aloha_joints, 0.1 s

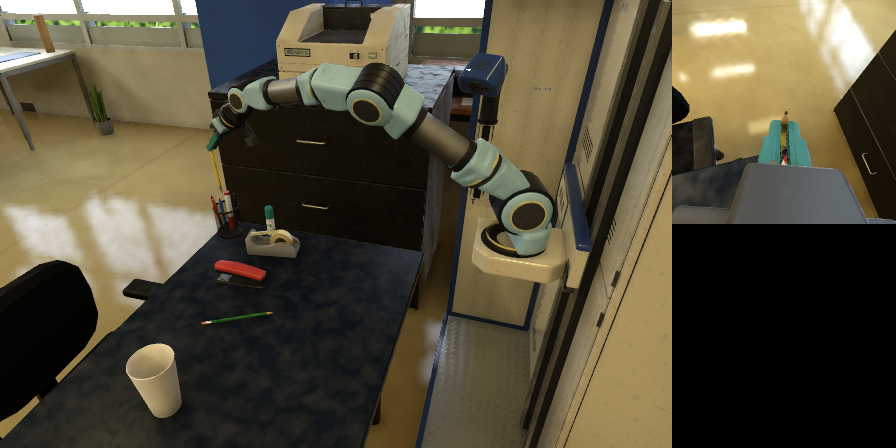R joints 74 49 -34 61 21 31 6, 100 -966 297, -22 -69 -69, -95 30 1, 6. Torso joints 593. Camera 1123 -205 783, -79 -30 -53, -34 94 -4
[1.299, 0.855, -0.594, 1.061, 0.371, 0.540, 0.098, 0.07, 0.593]

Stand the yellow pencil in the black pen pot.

[1.282, 0.891, -0.613, 1.094, 0.374, 0.441, 0.133, 0.00, 0.593]
